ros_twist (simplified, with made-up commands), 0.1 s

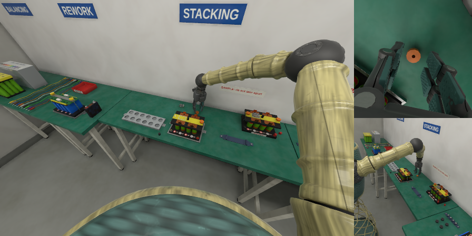R 860 -28 54, 0 0 -100, 34 -94 0, 40. Camera 131 13 644, 70 12 -70, 17 -99 0

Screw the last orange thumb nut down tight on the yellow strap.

twist: {linear: {x: -0.003, y: -0.002, z: -0.003}, angular: {x: 0.01, y: -0.03, z: 0.02}}
gripper: {position: 0.040}
